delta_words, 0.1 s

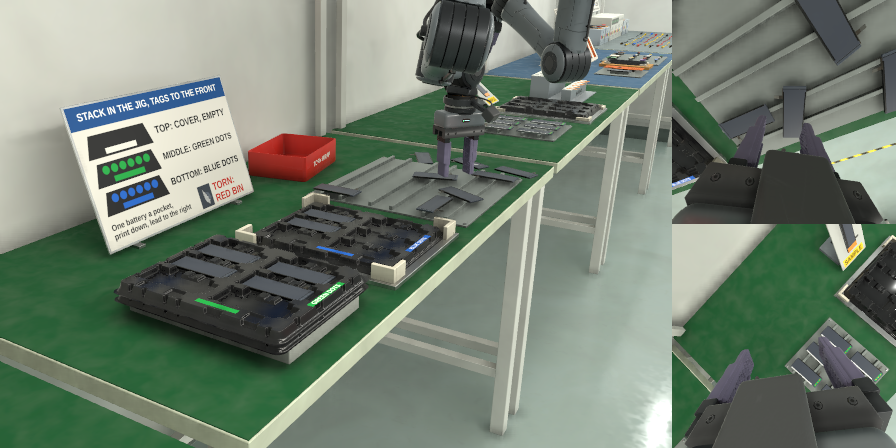R 409 254 2142, -16 88 45, 93 -2 37, 94. L 254 414 1421, 0 100 0, 92 0 39, 50. Base. Camera 481, 0 36 93, 100 -1 0

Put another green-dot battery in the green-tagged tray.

R right 0 L right 12 up 1 away 8 ccw 6 B500500500
